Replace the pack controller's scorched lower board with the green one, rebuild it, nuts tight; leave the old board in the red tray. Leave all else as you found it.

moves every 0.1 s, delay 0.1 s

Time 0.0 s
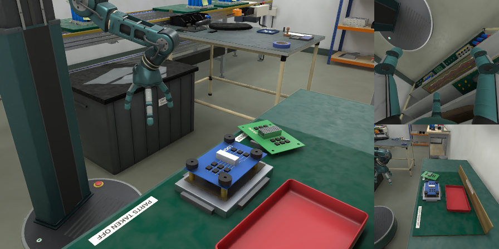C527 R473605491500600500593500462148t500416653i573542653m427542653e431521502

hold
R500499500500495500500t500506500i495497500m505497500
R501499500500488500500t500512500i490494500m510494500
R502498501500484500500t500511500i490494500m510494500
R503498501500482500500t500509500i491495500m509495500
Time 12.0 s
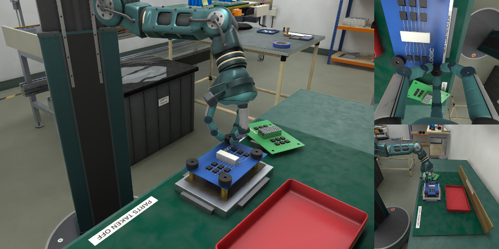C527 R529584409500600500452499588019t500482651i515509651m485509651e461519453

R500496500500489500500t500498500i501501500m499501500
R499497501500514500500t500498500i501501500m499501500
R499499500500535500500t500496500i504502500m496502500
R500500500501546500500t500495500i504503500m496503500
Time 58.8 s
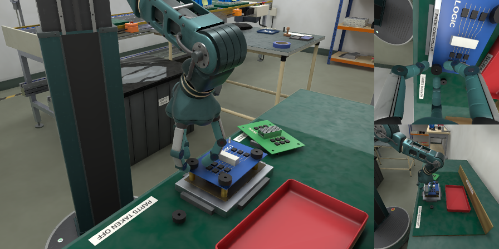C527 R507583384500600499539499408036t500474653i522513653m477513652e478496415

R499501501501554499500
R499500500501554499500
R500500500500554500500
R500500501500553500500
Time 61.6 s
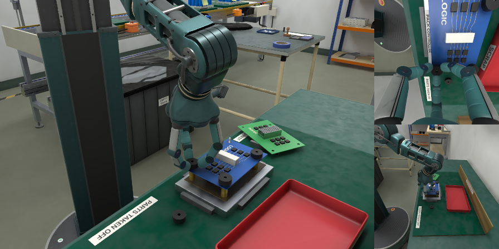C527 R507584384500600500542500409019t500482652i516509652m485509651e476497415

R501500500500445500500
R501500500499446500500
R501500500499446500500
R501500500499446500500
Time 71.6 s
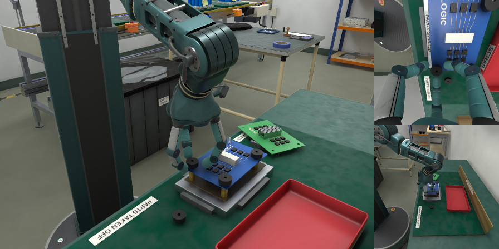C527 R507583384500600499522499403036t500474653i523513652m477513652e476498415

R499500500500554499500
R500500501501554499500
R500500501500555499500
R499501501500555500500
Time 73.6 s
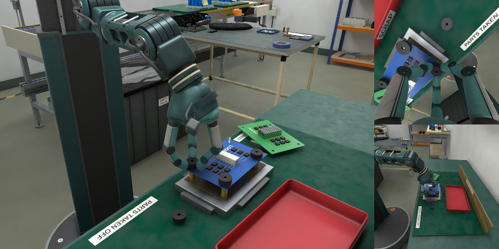C527 R507584384500600500414500551020t500482652i516509651m484509651e452520446

R500499500500448500500t500507497
R500499500501445500500t500509496i491495496m509495496
R500500500501445500500i490494495m510494495
R500499500500445500500t500510496i489493495m511494495
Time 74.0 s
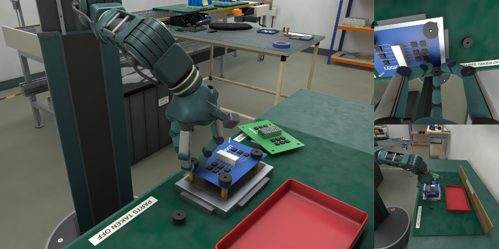C527 R507584384500600500405500468020t500482652i516509651m484509651e456517436

R500499500500445500500
R500500500500445500500
R500500500500445501500i489493494
R500499500500445501500
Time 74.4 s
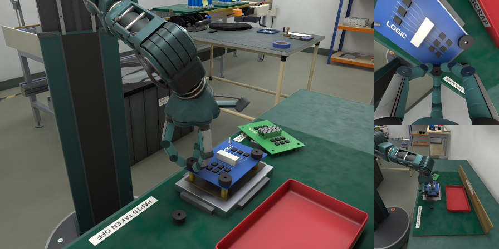C527 R507584384501600499451500413020t500482652i516509651m484509651e464509423

R500499500500446500500
R501500500500446500500
R501500500500445501500
R500499501500445500500
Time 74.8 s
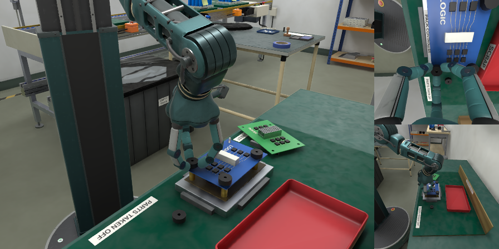C527 R507584384500600500541499409019t500482652i516509651m484509651e476498415

R500500501500445500500
R500500501500445500500
R500500501499445500500
R500500501499446500500
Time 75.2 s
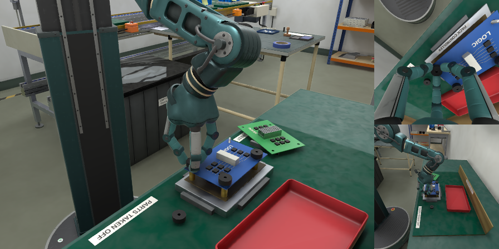C527 R507584384501600501595500469020t500482652i516509651m484509652e481498420

R500500501499446500500
R500500501499445500500
R500500501499445500500
R500500501499445499500t500510495i490493495m511493494
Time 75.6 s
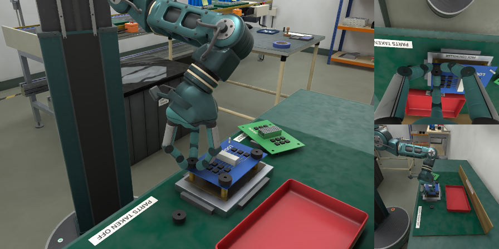C527 R507583384500600500587500549020t500482652i516509651m484509652e475509433

R500500501500445499500
R500500501500444499500
R500500501499445499500
R500500501499447499500t500505498i495497498m505497498
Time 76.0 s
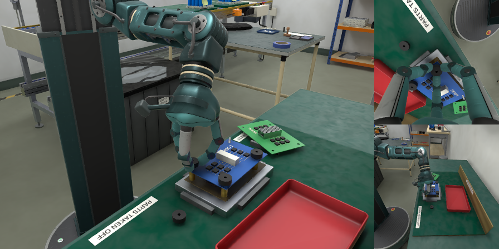C527 R507584384499600501522499598019t500482652i515509651m484509651e463517443

R499500501500449499500t500501500i499500500m500500501
R500500500500458498500t500499500i501500500m499501500
R500499500500478498500t500499500i502501500m499501500
R500499500500501498500t500498499m498501499
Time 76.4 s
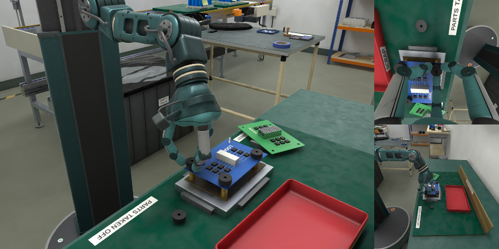C527 R507583384499600500457500590023t500481653i517510652m483510652e455520447

R500499500500525499500t500497500i502501500m498501500
R501499501500541500500t500494500i504503500m495503500
R501500501500549500500i505503500
R501500500500553499500m497502500
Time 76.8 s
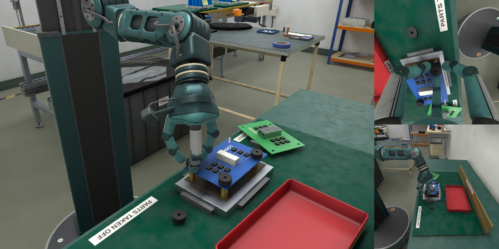C527 R507583384500600500497500600031t500476652i520511652m479512652e457519447

R501499499500554499500
R501499499500555500500
R501500499500555501500
R501500500500554500500
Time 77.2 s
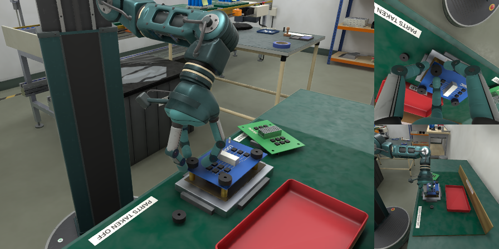C527 R507583384501600500564499577036t500474652i523513652m477513652e468514440

R500500500501554500500
R500500500501555500500
R500499499500554500500
R500499499500554500500
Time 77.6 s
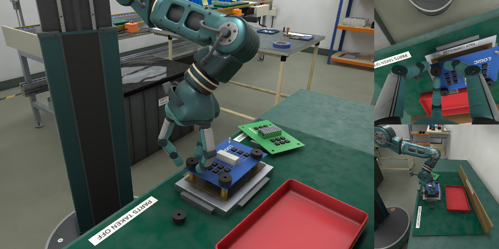C527 R507583384501600500600499504036t500474652i523513652m477513652e478505428

R499499499501555500500
R499499499501555500500
R499500500500554500500
R500500500500554500500
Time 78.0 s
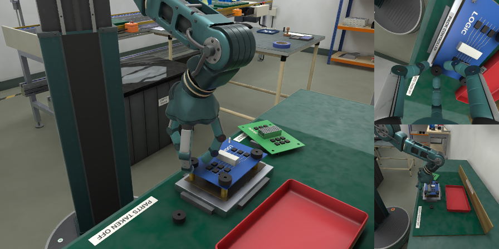C527 R507583384500600499563500422036t500474652i523513652m477513652e481496416

R499500500501554499500
R499500500500555499500
R499501500500555499500
R500500500500554499500
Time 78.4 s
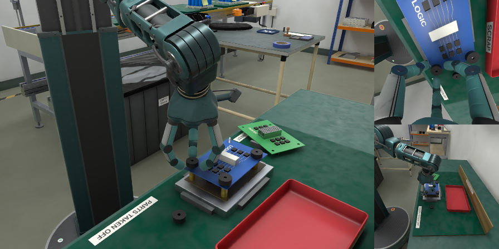C527 R507583384500600499485499401036t500474652i523513652m477513652e471502417

R500500501500554500500
R499500501500554500500
R499500501500554499500
R499500501500555499500
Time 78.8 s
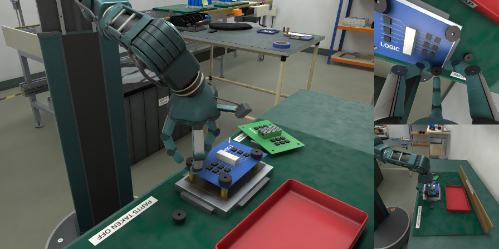C527 R507583384500600499417499444036t500474652i523513652m477513652e460512428

R500500501500555500500
R500500500500554500500
R500501500500551500500
R500501501500548500500
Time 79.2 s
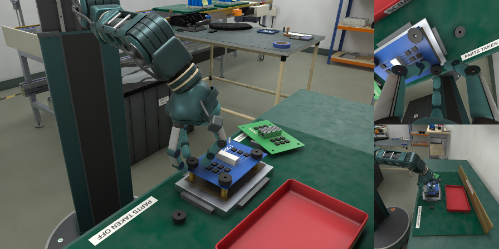C527 R507583384500600500403500523036t500474652i523513652m477513652e454519441

R501500501499535499500t500505500i497498500m503498500
R502501500499516499500
Rt500505500m503498500
Rt500505500i497498500m504498500
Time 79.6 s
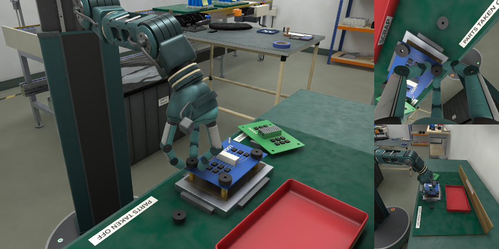C527 R507583384500600500420501560029t500478652i520512652m480512652e452520447

Rt500503500i497498500
Ri497498500m503498500
Rt500502499i499500499m501499499
R499500501500487500500t500506497i494497497m506496497
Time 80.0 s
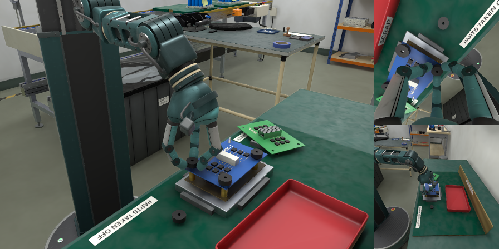C527 R507583384500600500420501560023t500481653i518510652m483510652e452520447

R499500501500468500500t500511495i488493494m512493494
R499500500500455501500t500513494i486492493m514492493
R499500500500449500500
R499500500501446500500
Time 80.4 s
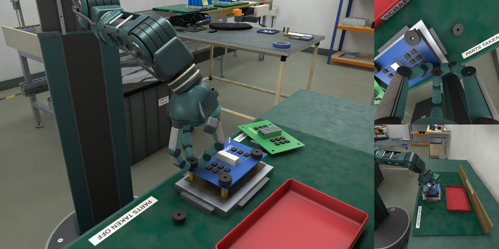C527 R507584384500600499401500513019t500482652i516509651m485509651e453519443

R499500499501445500500
R500500499500444500500
R500500499500444500500
R500500499500445501500
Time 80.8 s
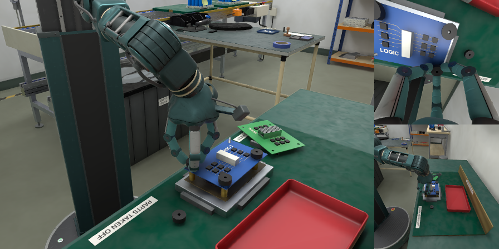C527 R507584384500600499424500435019t500483652i516509651m485509651e459514430

R500500499500445501500
R500500499501445501500
R501500499501445501500
R501500500500445501500
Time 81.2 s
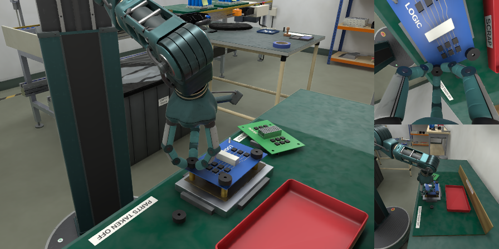C527 R507584384501600500496500400019t500483652i516509651m485509651e469504419

R501499500499444501500
R501500500499444501500
R501500500500445501500
R501500500500445501500
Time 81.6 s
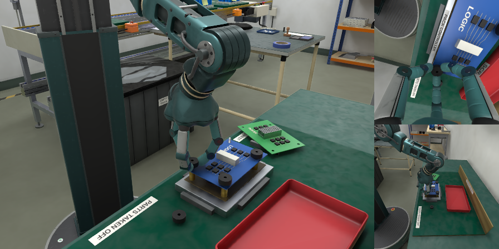C527 R507584384501600500571499430019t500483652i516509651m485509651e480496415

R501500501499444500500
R501500501499444500500
R501500501499444501500
R501500501499445501500
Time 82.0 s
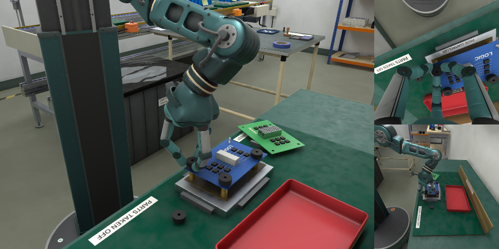C527 R507583384501600501600499505019t500483652i516509651m485509651e479503425

R500500501499445500500
R500500501499444500500
R500500501498444500500
R500500501499445499500
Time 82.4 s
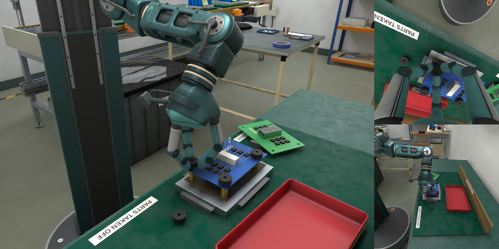C527 R507583384500600501563499578019t500483652i516509651m485509651e470513437

R500500501499445499500
R499500501499446499500
R499500501499449499500
R499500501499454500500
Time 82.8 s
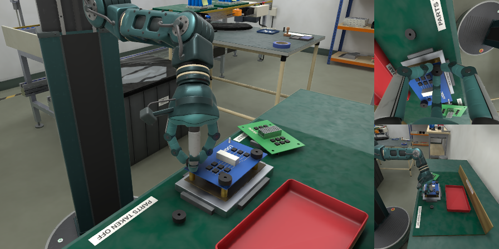C527 R507583384500600501496499600019t500482652i516509651m485509651e458519446

R499498501499472500500
R499497500499490499500
R499497500
hold
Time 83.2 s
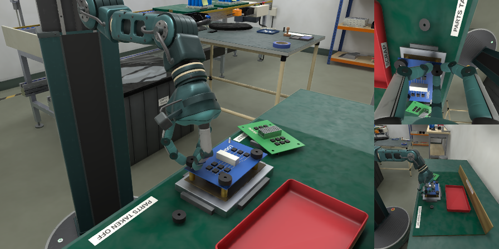C527 R507583384500600500454500589019t500483652i516509651m485509651e454520448

hold
R500499500
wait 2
R499493500500504500500
R497486498500509500500
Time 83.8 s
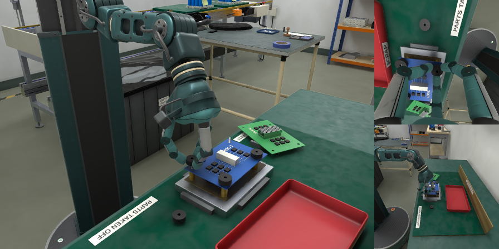C527 R507582384500600500454501589019t500483652i516509651m485509651e454520448

R490487490500513500500
R482492482500515500500
R476496477500516500500
R474501475500517500500
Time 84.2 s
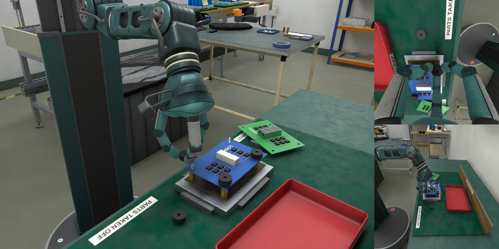C527 R504578381500600499468501595019t500483652i516509651m485509651e454520447

R477508478500517500500
R481514482500517501500
R488522489500517501500
R496528496500516500500
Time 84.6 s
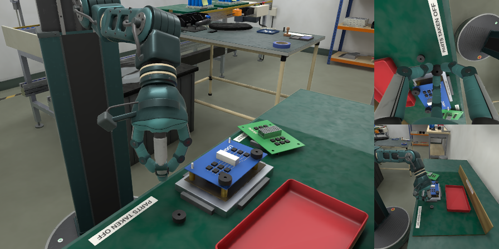C527 R493580371501600500493500600019t500483652i516509651m485509651e454519442

R499527499499516500500
R500523500499517500500
R501517500500517500500i488492494m513492493
R500511500500516500500
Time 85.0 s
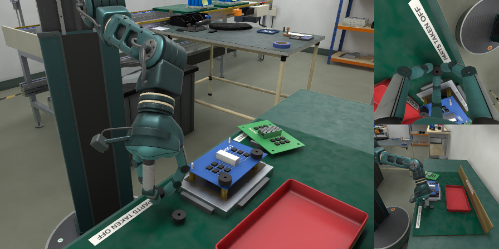C527 R491592369500600500522500598019t500483652i516509651m485509651e457517438

R500505500500510500500
hold
Ri488492494
Ri488492494
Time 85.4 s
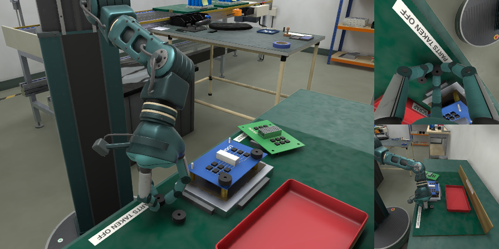C527 R491595369500600500536500593019t500483652i516509651m485509651e460516436

Ri488491493
R500503500i488491493
R500506500i488491493
R500505500i488491494
R500503500t500509496i491493495m510494494
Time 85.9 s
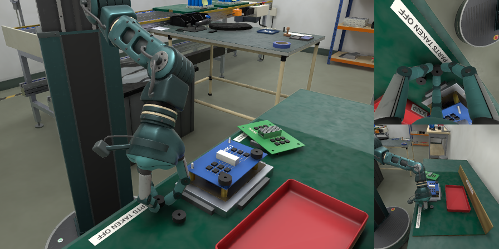C527 R491596369500600500536500593019t500483652i516509651m485509651e460515435

R500502500t500503499i497498499m503498499
Rt500499500i501500500m499500500
Rt500499500m499501500
Rt500501500m501500500
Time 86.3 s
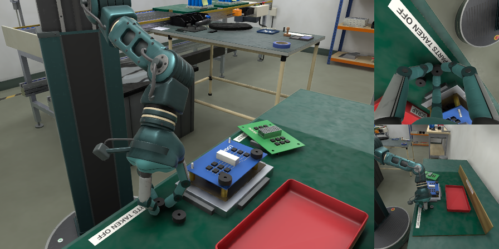C527 R491597369500600500536500593020t500482652i517510652m484509651e461515435

Rt500500499m500500499
Rt500497500i503502500m497501500
Rt500492499i506503500m494503500
Rt500492500i506504500m494504501
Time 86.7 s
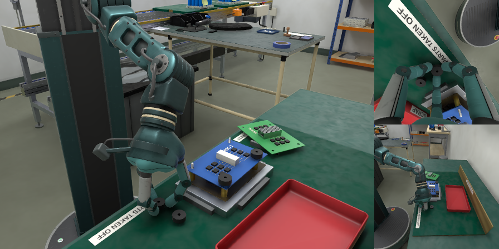C527 R491597369500600500536500593024t500480652i518511652m483510651e461515435

Rt500496500i503502501m496502501
Rt500499501
hold
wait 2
R500493500m499500500
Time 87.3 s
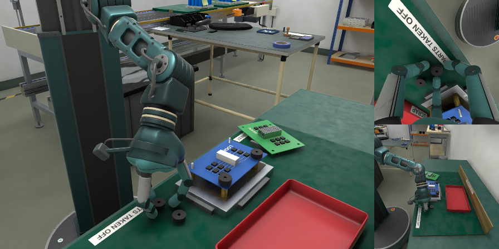C527 R491597369500600500536500593036t500473653i523513653m477513652e461515435

R500484500500502500500
R500478500500505500500
R500474501500508500500
R501472501500510500500
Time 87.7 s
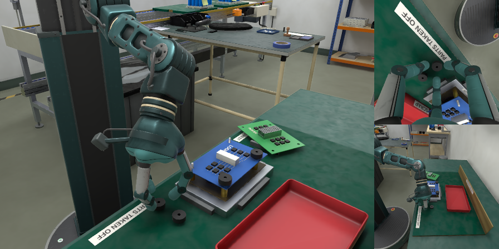C527 R491591369500600500539500592037t500473653i523513653m477513652e460516436

R502473501500510500500
R507476507501510500500
R513481515501510500500
R518490519500510501500
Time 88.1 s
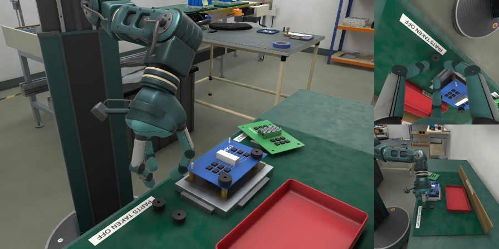C527 R492581370501600499551500586037t500473653i523513653m477513652e460516437

R518499520500510501500
R514502516500510500500
R509502510501509500500
R504500504501505500500
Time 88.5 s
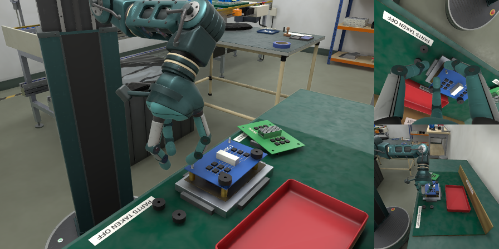C527 R500578379500600499565501576037t500473653i523513653m477513652e464515439

R501500501
hold
hold
B501500501
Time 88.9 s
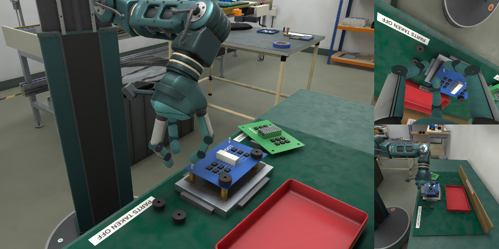C527 R501578380500600500569500573037t500473653i523513653m477513652e465515438

B510500508
B525500520
R502501498 B538501532
B542501536
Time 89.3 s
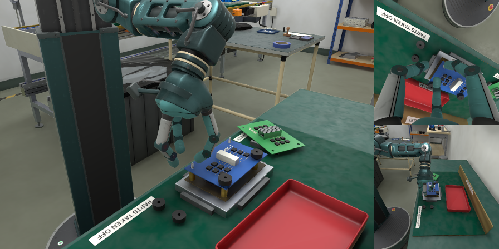C527 R503577379500600500567500574037t500473653i523513653m477513652e469515435

B537501530
B523501519
hold
R494496507
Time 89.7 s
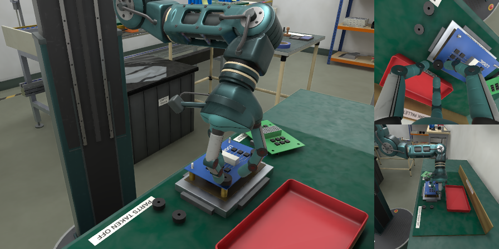C527 R522579370500600501560500580037t500473653i523513653m477513652e480515425

hold
hold
hold
hold
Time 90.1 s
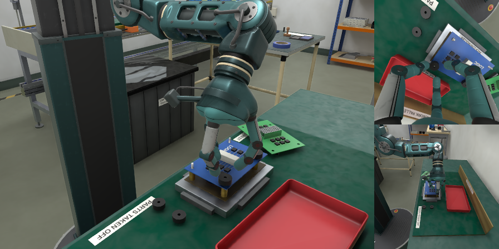C527 R521577373500600500560500580037t500473653i523513653m477513652e480515426

hold
R499498502
hold
hold
